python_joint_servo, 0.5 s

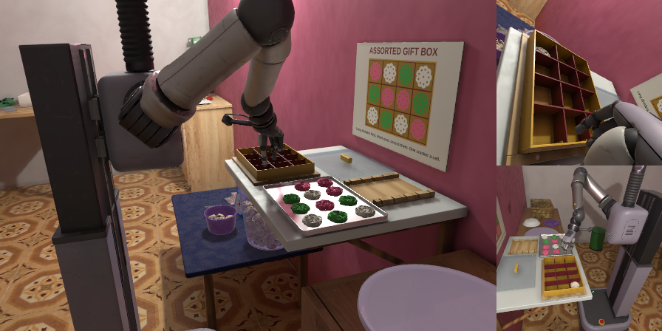R joints 134 28 48 137 -120 -31 78, 358 47 71, 0 1 -100, 66 75 1, 29, tips 12 10 105, 13 68 105, 5 36 62, -8 34 55. Torso joints 701. Base. Camera 102 -879 382, 20 93 -32, 97 -22 -4
arm.servo_j([2.342, 0.480, 0.839, 2.387, -2.099, -0.541, 1.355])
arm.gripper.move(0.029)
arm.move_thumb(0.012, 0.010, 0.105)
arm.move_index(0.013, 0.068, 0.105)
arm.move_middle(0.005, 0.036, 0.062)
arm.move_ring(-0.008, 0.034, 0.055)
torso.move(0.701)
base.move(0.000, 0.000, 0.000)

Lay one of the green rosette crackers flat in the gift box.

arm.servo_j([2.642, 0.775, 0.328, 2.467, -1.953, -0.295, 0.851])
arm.move_index(0.012, 0.068, 0.105)
